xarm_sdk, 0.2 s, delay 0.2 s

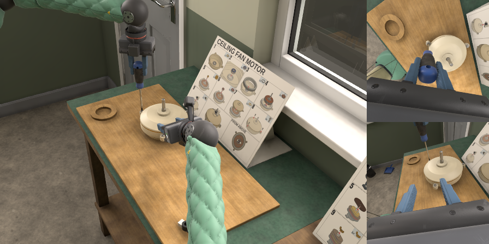R 735 -26 164, 3 91 -41, 100 -3 0, 52. L 750 219 225, 0 0 -100, 76 -64 0, 32. Base. Camera 259 -941 936, 40 70 -60, 87 -50 0
right.set_servo_cartesian([735.1, -26.0, 163.5, 179.5, -66.1, 89.0])
right.set_gripper_position(400)
left.set_servo_cartesian([750.2, 219.0, 225.5, -179.8, -0.1, 49.9])
left.set_gripper_position(247)
base.move(0.0, 0.0, 0.0)

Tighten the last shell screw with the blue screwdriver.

right.set_servo_cartesian([735.5, -25.5, 163.0, 179.6, -66.0, 88.9])
left.set_servo_cartesian([749.0, 222.3, 222.9, -179.7, 0.0, -0.9])
left.set_gripper_position(177)
